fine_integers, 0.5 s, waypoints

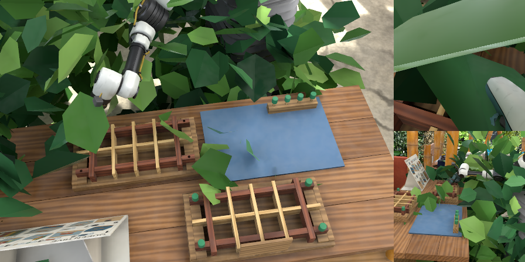R 441 -772 64, 54 -4 -84, -22 -97 -9, 26, tips 15 26 124, 24 68 126, 7 67 125, -10 41 58, -22 41 51. Base. Camera 1208 -634 1172, -52 15 -84, 33 94 -4
44056,-77246,6398,-29677,3680,-8695,2643,1510,2600,12443,2378,6757,12582,694,6729,12540,-995,4142,5778,-2181,4092,5126,0,0,0

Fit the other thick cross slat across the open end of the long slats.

44046,-77284,9369,-29515,3692,-8818,2798,1512,2519,12436,2416,6844,12569,687,6893,12539,-992,3997,6888,-2101,3912,5935,14,-43,0
